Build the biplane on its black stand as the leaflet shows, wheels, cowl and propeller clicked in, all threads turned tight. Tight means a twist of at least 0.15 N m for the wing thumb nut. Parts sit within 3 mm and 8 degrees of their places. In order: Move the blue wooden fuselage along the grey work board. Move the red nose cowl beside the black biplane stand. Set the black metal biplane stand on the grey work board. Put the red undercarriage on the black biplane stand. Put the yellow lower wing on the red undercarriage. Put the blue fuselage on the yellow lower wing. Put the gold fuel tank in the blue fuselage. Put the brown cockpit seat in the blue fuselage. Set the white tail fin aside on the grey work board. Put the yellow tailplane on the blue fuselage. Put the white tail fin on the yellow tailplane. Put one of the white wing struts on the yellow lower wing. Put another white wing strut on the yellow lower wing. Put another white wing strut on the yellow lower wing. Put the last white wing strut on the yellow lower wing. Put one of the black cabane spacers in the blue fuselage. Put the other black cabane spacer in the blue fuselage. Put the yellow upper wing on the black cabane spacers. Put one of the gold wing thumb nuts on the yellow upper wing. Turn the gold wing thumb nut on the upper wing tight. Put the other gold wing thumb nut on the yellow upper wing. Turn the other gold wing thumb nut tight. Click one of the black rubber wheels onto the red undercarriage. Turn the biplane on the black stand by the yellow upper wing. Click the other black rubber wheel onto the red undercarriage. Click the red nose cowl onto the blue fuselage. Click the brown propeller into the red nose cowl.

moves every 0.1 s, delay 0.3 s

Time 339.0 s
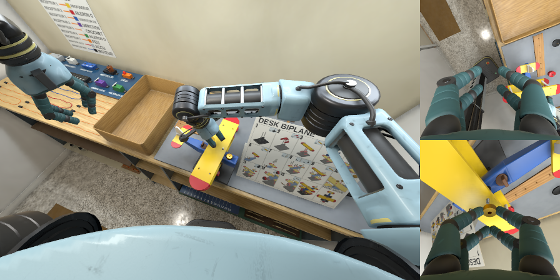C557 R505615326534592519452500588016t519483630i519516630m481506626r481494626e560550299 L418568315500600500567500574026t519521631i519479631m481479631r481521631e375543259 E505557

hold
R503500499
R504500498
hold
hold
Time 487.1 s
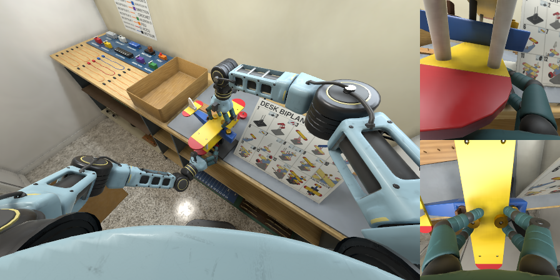C557 R512623355500600501575501434031t518483624i519530630m481530630r481462631e562553301 L503657338566506575575484436026t519521629i519479630m481478630r481522630e417597285 E505557

Lt499472486i500543472m500543472r500458473
L506500508i500543471r500457472
L508500509m500544471
L509500512i500543471
L510500512
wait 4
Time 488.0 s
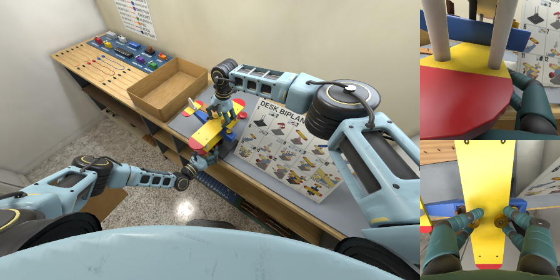C557 R512623356500600501575501434030t518483624i519530630m481530630r481461631e563553301 L504657339566506575575484436025t520520629i519479630m481479630r481522630e418598285 E505557

L503500504
L498500498
L497500497
Ri500472491
hold
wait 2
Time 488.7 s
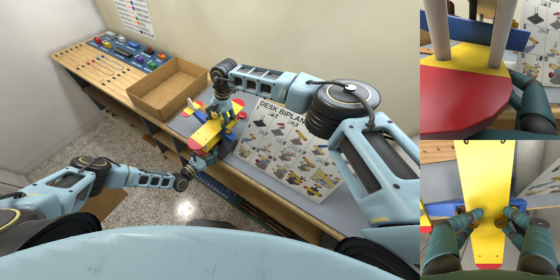C557 R511623355499600500575500434030t518483624i519529630m481530630r481461631e562553300 L502657337566507575575484436025t520520629i519479630m481478630r481522630e416597284 E505557

R499505501t500499501i500473492m500473492r500537491 L499500499t499481492i500531484m500531484r500469485
R499501501t500489505i500487498m500487498r500523497 L500500500t500495499i500508498m500508498r500492498
R499500501t500475507i500509502m500509502r500500501 Lt500501500i500499500m500499500r500502500
Rt500469505i500522501m500522501r500487500 Lt500503500i500497500m500497500r500503500
Rt500474502i500524500m500524500r500483500 Lt500505500i500494500m500494500r500505500
Rt500482500i500523498m500522498 Lt499506501i500492500m500493500r500505500
Rt500494500i500509499m500509499r500493500 L500500499t499507502i500491501r500506501
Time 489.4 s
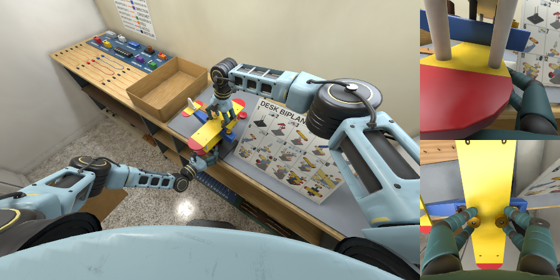C557 R511622354500600500575500434048t518468630i519532631m481533631r481463631e562552299 L503657337566507575575484436030t520523629i519477630m481477630r481524630e416597283 E505557

Rt501500500i500501500m500501500r500499500 Lt499504501i500490501
Rt500502500 Li500491501m500499501r500502501
R500499499i500497500m500498500 Li500492501
Rm500498500 Li500493501r500499500
R500498499i500499500 L499501497
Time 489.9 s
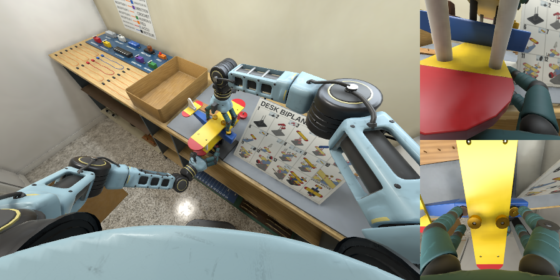C557 R511623354500600500575500434090t519447631i519554631m481554631r481447631e562552299 L503657336566506575575485435044t519531631i519470631m481470631r481531631e416597282 E505557

R500490499 L493501488
R500479497 L488501475499499500500e488499494
R499468486 L500500457i500499500e492504490
R499462473 L516497443i500503500e500511486
R498469458 L528491436502499500500i500504500e506516483
R498481449 L525483440504499500500i500504500e505514483
